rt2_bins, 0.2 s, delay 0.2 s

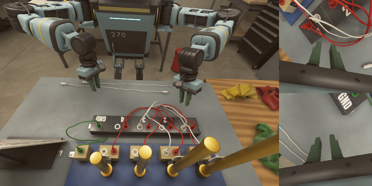R 509 -120 137, 19 5 -98, 90 -42 15, 20. L 575 303 135, 28 13 -95, -73 -61 -31, 20. Base. Camera 919 75 593, -64 3 -76, -1 100 5

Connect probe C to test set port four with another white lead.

0 107 89 123 99 143 139 208 103 118 123 151 149 109 208 128 128 128
